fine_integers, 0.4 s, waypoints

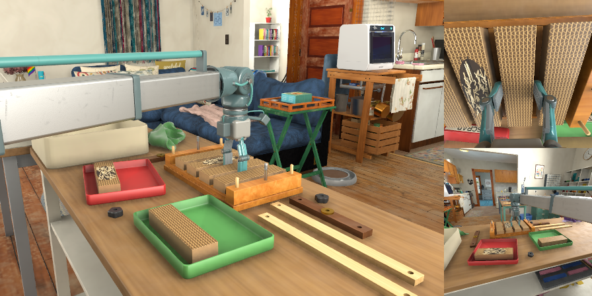R 904 296 850, 0 0 -100, 0 -100 0, 54. Camera 332 -503 1179, 53 80 -27, 83 -55 0
90406,29611,85019,-31395,32,-42,5406

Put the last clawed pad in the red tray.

90422,29710,86780,-31377,36,-48,6562
